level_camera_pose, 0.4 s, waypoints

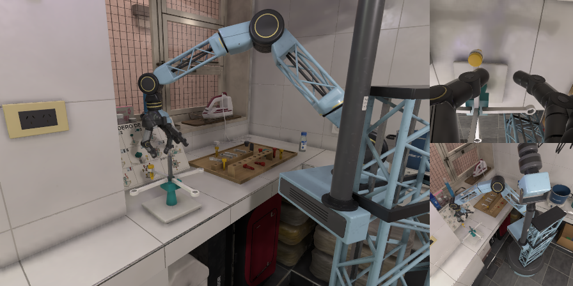R -228 316 992, 6 100 2, 69 -6 72, 35, tips 0 -30 176, 30 118 163, 0 28 178, -30 116 164. Base. Camera 503, 0 27 96, 100 -1 0
R443579498506600502569494572035t500500500i500500500m500500500r500500500 B500500500

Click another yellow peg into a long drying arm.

R475583524505600504566494575038t500498500i500506495m500502500r500508493
